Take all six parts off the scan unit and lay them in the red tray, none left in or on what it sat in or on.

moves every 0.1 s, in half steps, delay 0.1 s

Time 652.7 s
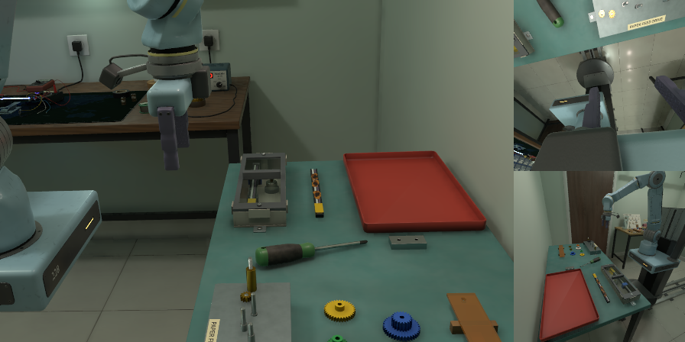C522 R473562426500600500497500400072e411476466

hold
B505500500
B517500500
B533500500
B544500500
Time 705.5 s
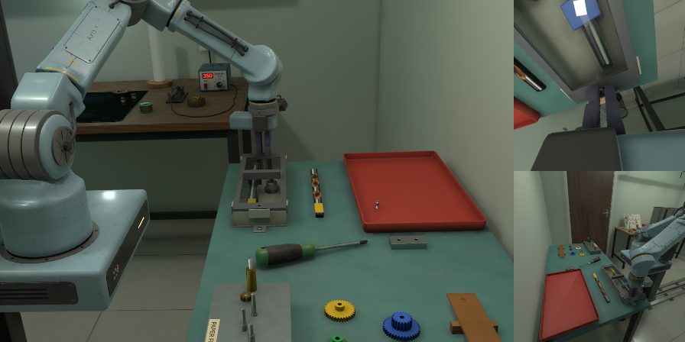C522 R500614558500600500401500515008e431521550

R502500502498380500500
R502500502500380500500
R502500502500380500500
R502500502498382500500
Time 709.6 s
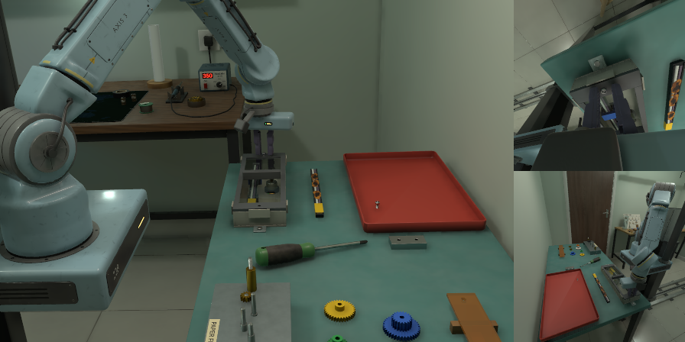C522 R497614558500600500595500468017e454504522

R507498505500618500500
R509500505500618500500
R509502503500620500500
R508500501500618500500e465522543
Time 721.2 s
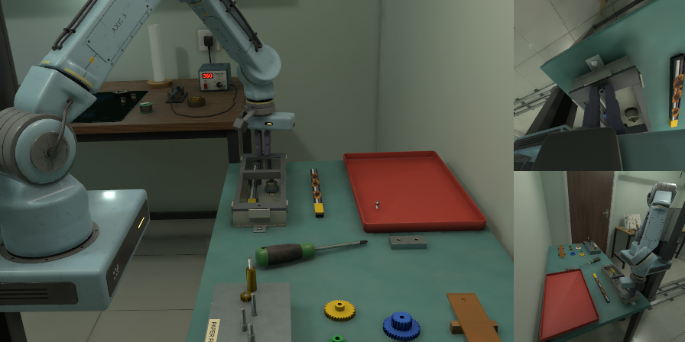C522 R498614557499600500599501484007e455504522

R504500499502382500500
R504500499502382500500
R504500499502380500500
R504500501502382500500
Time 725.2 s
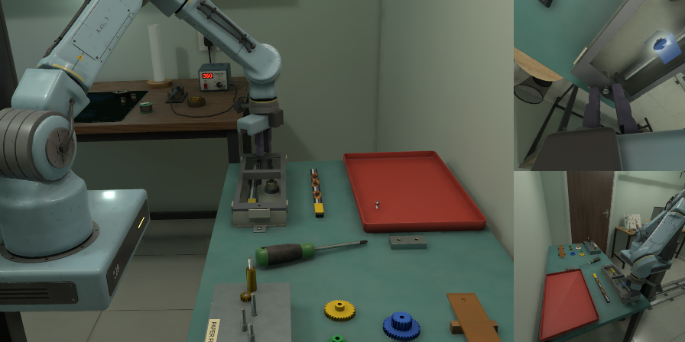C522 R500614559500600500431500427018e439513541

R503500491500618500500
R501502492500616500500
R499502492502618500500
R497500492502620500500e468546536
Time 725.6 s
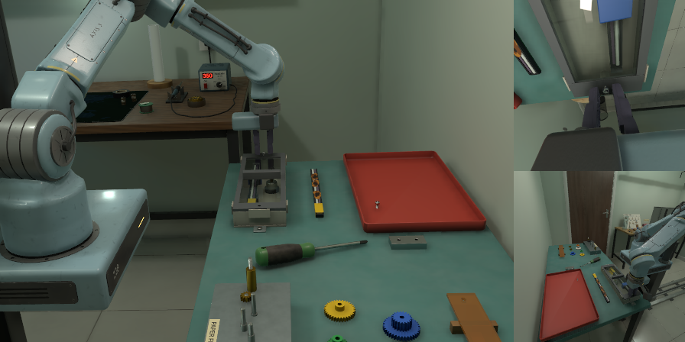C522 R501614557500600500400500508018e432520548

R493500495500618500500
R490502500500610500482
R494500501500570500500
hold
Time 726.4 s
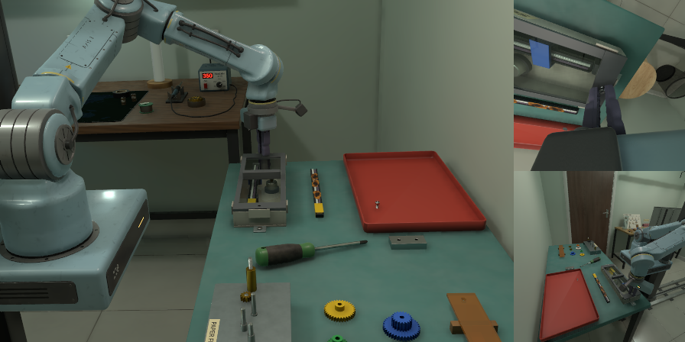C522 R499614557499600500451500587008e425531556

R502500500500450500500
R502500502500406500500
R503500504500384500500
R503500504498380500500
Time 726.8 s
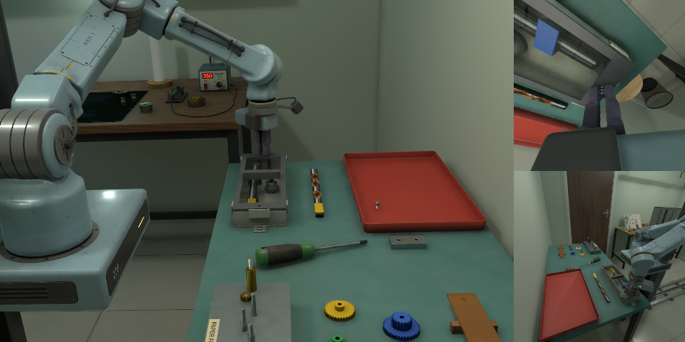C522 R500614557500600500424500565008e427526553

R503498504498382500500e529460467
R503498504498382502500
R501498504500382502500
R501498504500382500500
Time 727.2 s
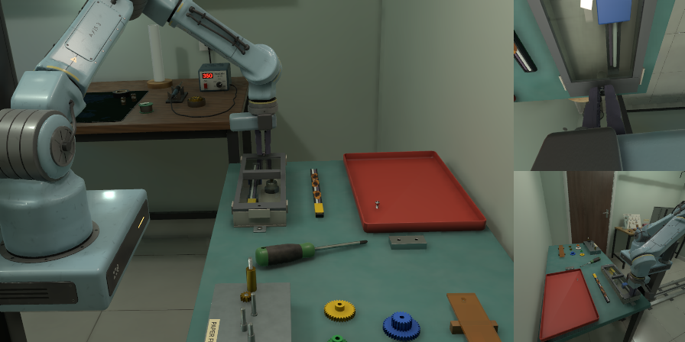C522 R500614558500600500402500481008e433517546

R500498502500382500500e529472467
R498498502500380500500
R498498502500382500500
R498498502500380500500
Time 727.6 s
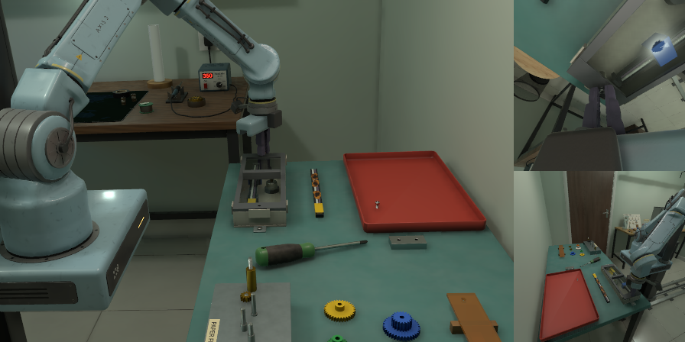C522 R499614559500600500453500412008e440510538

R498496500500382500500
R498496500500382500500
R500496500500380500500
R500496498500382500500
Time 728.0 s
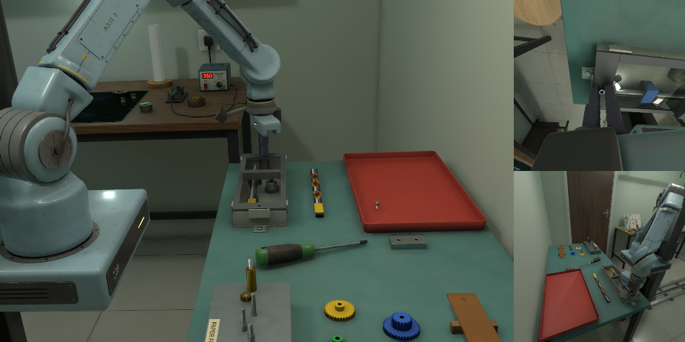C522 R498614558499600500539500408008e448506529

R500496498502382500500e527488467
R500496498502382500500
R502494498500380500500
R502494498500382500500
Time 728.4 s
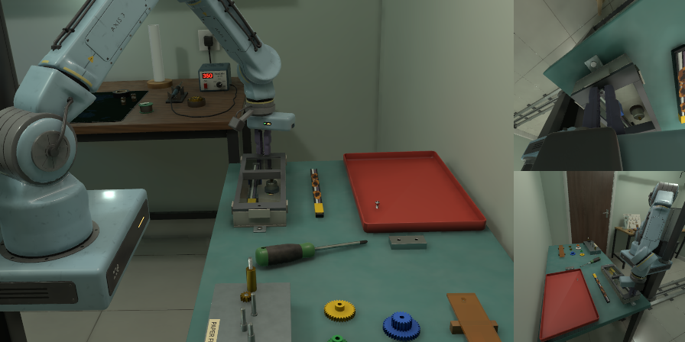C522 R498613558499600500596500473008e455504522

R502494498502382500500
R504494497502380500500
R504494499502380500500
R504494499502382502500
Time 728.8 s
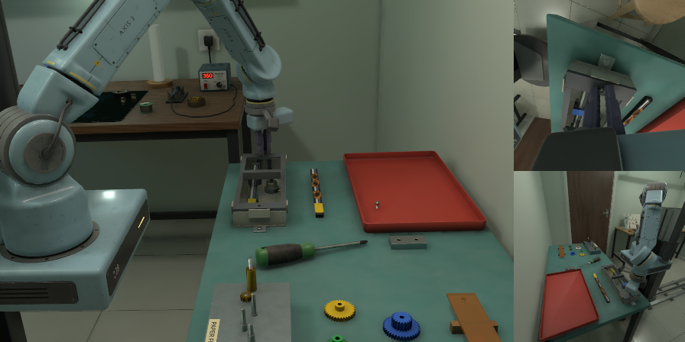C522 R498613557500600500581500558008e462503514

R504492499500382502500e527504469
R504492501500382500500
R504492501502384500500
R505492503502392502500
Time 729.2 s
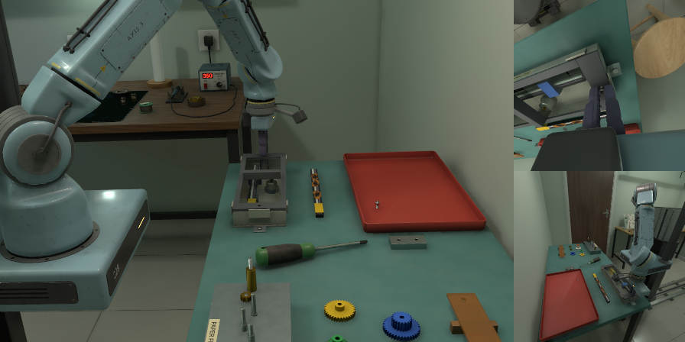C522 R499613557500600499506501600008e468505508

R502500500500428502500
R500502500498472500500
hold
hold
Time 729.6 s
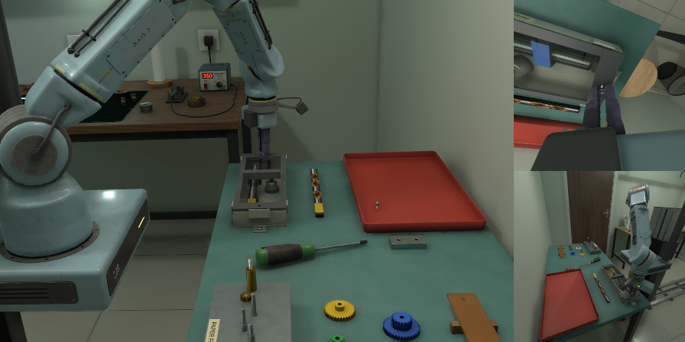C522 R500612557500600500454500589008e473506503

R508480499500524500500
R522460496500550500500
R556460494500574500500
R594472490500594500500
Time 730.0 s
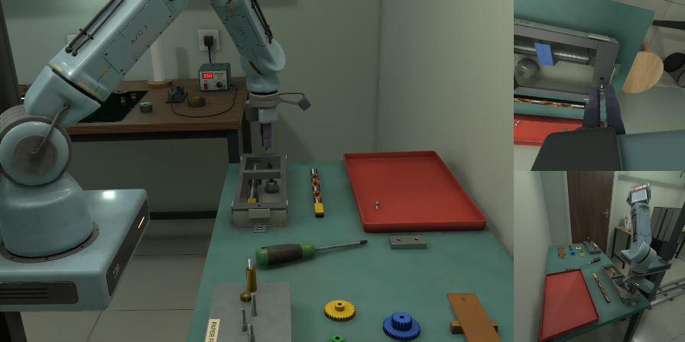C522 R502608557500600500471500596008e471504503

R618486487500604500500
R625494486500604500500
R627502486500604498500
R625508486500604498500
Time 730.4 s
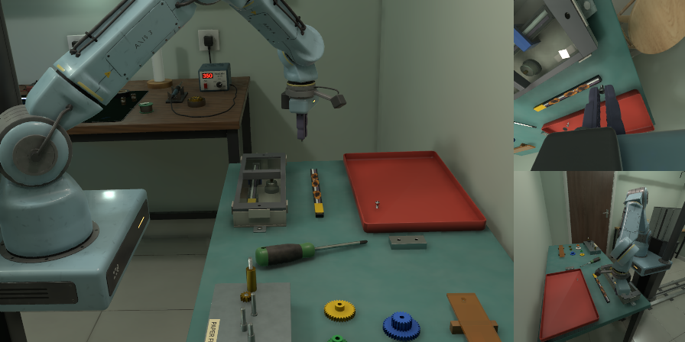C522 R525604554499600500543500590008e476511504

R616522488500602498500
R602538490500602498500
R564548495500590498500
R532548496500574500500
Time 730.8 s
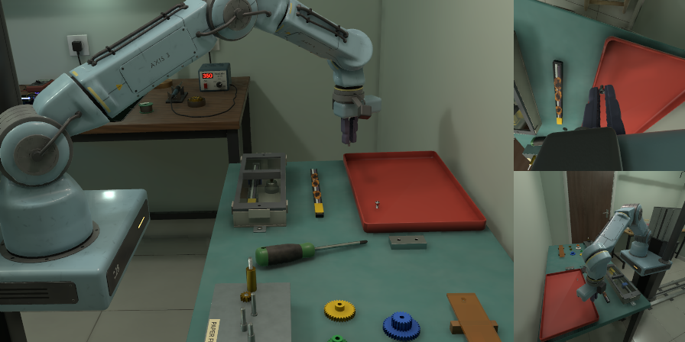C522 R550608552500600500594500534008e485529510

R510530498500542500500
R504512499500516500500
hold
hold
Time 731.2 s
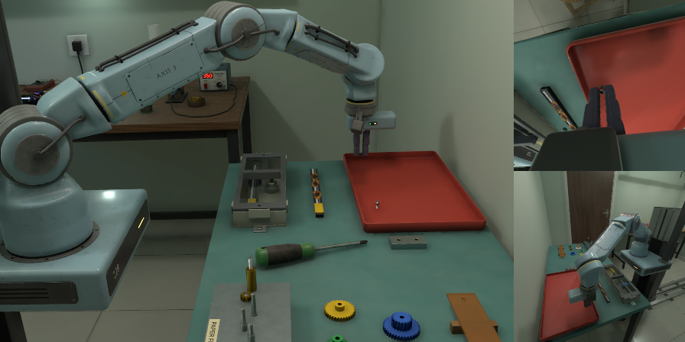C522 R554614551500600500600500499008e488536512

R498522500
R498542500
R500538500
R500518500500500500510
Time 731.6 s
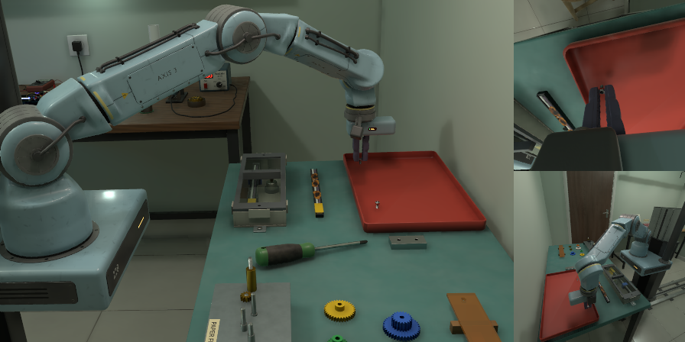C522 R554619551500600500600500499008e488539512

R500506500
hold
hold
hold
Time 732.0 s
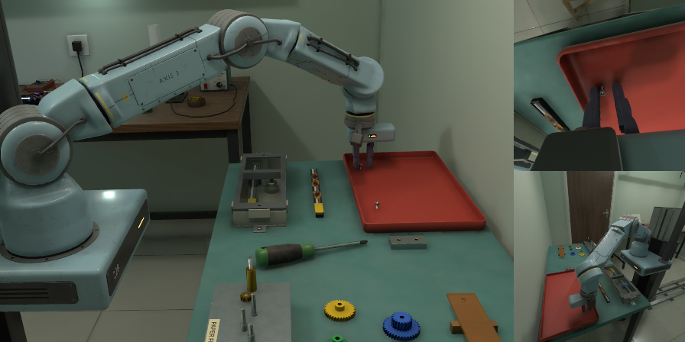C522 R554622551500600500600500499018e489540513

hold
R498468500502516500500e487476504
R492434499504536499512
R470414489506552497500
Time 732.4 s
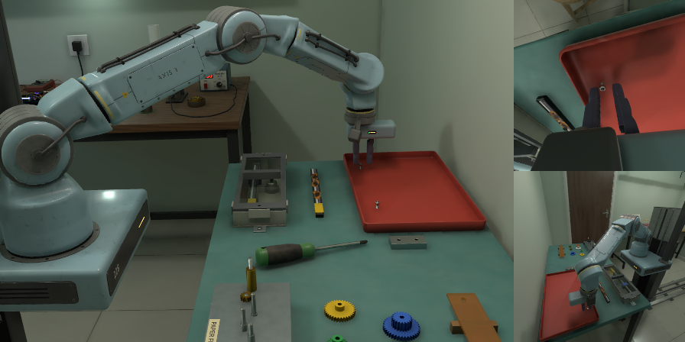C522 R553617551500600501600500491018e488538513

R447418477506564497500
R428442470506562497500
R419476468506556497500
R414494462506554497500
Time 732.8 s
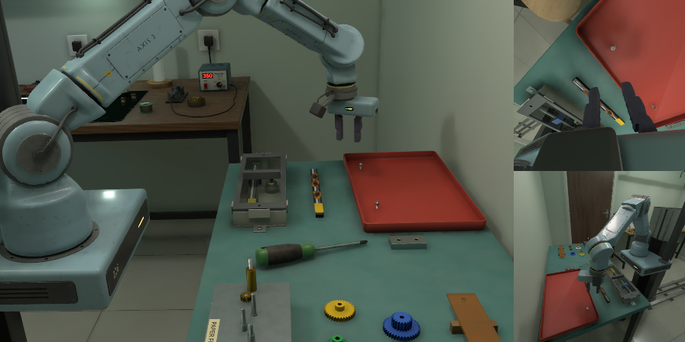C522 R541603546504600505586500449030e477517511

R408496459506556497500
R399498455504562497500
R390500452503568495500
R385504449503570493500
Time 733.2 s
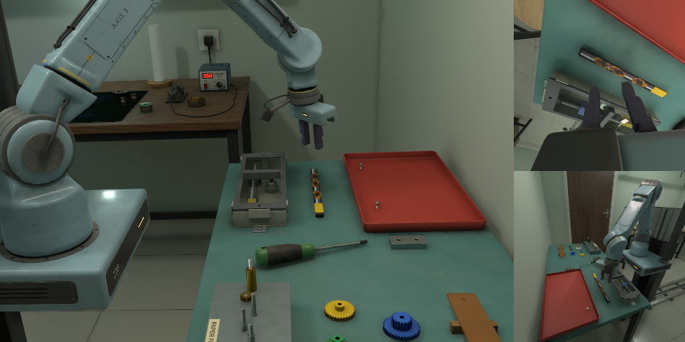C522 R521602537509599506556500417030e462500509

R394518452503572493500
R411532459501572494500
R445544473499556496500
R478546490499532496500
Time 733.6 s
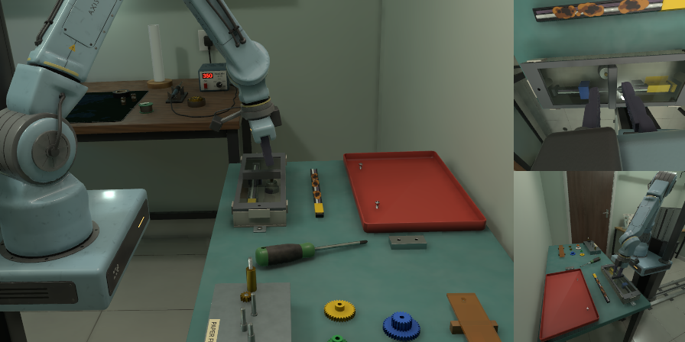C522 R500607527516599502506501400030e446491511

R495538497498514498500
R498520500
R500506500
hold
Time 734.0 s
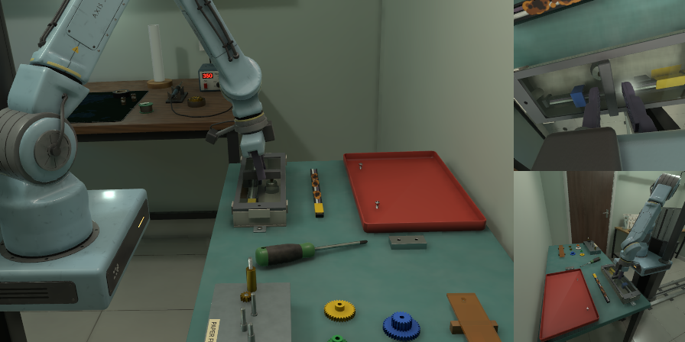C522 R498613527518598499496500400030e446494517

hold
R499500494
R498500488500500500470
hold
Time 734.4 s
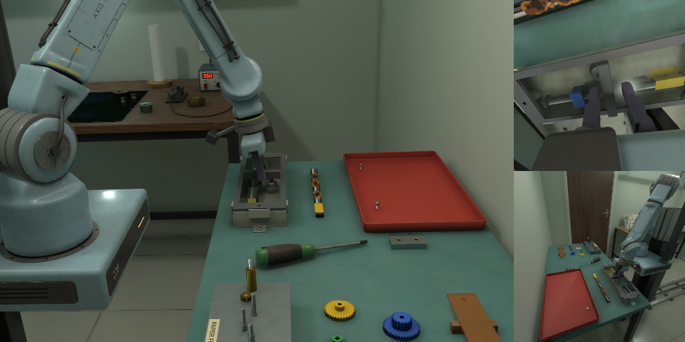C522 R498613526518598499496500400030e447495516

hold
hold
hold
hold
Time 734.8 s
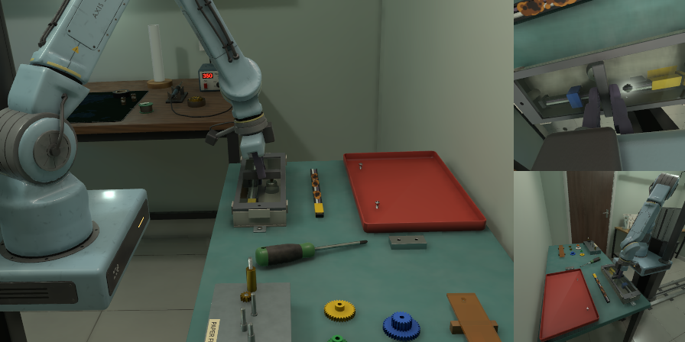C522 R498613525518598499496500400014e447494516

hold
hold
R500476502
R510450500
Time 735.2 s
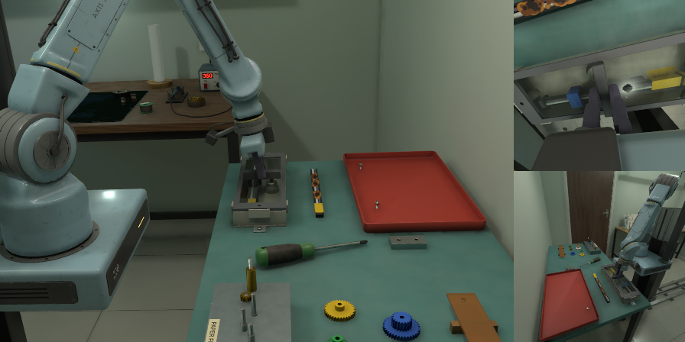C522 R498613525517598499496499400013e447494516

R548442498502500500500e491486483
R592454492e526508487
R622474489e558528494
R633488485500500500500
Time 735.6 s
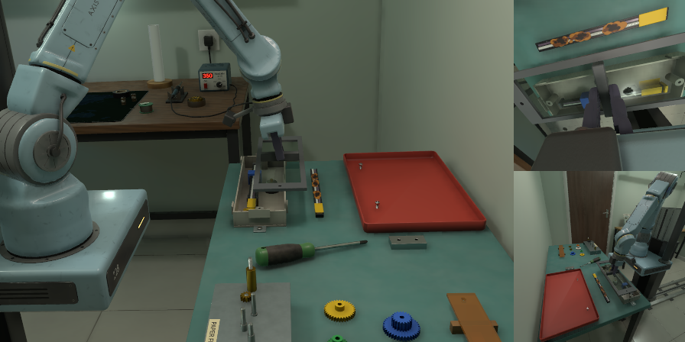C522 R511603524517598499496500400013e446492513

R636498486
R634500487
R634500489
R634500489
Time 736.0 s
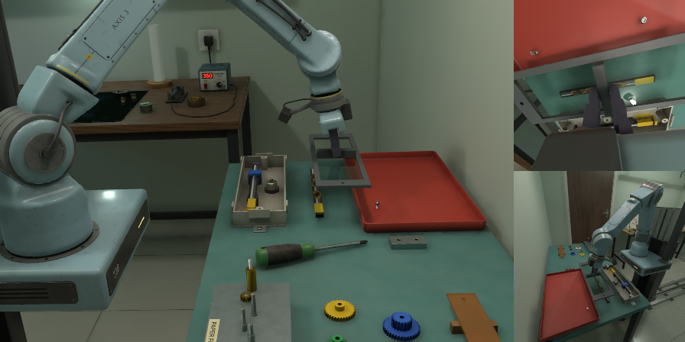C522 R541602521517599499497500400013e464503512

R622500489
R610502491
R598508493
R584520493
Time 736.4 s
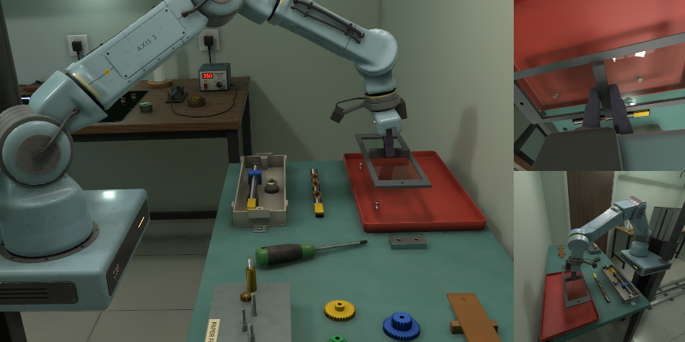C522 R566602519517599499496500400013e481520508

R572530493
R560538495
R540548499
R522546500
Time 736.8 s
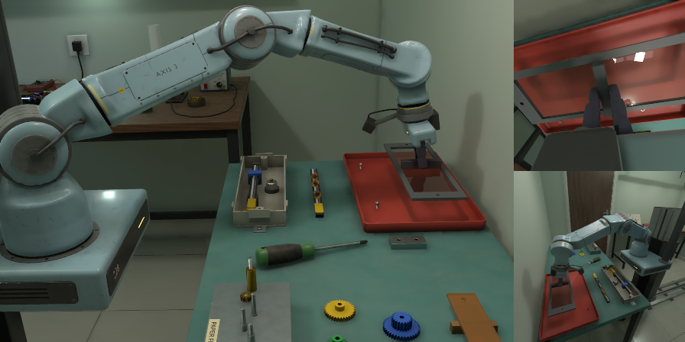C522 R581609517517599499496500400013e493539503

R508524501
R500504500
hold
hold
